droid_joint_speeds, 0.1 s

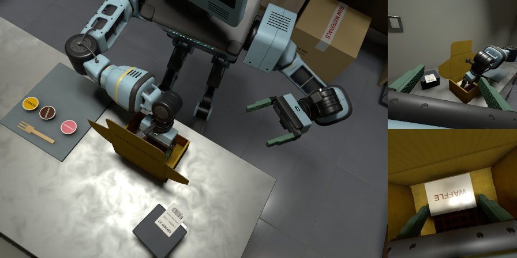R joints 126 6 -86 90 -111 95 90, 558 29 838, 36 -6 -93, -14 -99 1, 102. L joints 40 63 35 133 -72 51 -22, 447 300 1078, 67 -74 -7, -73 -65 -21, 110. Torso joints 265. Base. Camera 835 169 1752, -41 -4 -91, -38 92 13

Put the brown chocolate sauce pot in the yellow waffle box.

[0.16, -0.02, 0.14, -0.03, 0.15, 0.15, -0.06, 0.07, 0.00, 0.00, 0.01, 0.00, 0.00, 0.01, 0.00, 0.00, 0.000, 0.000, 0.000, 0.00]
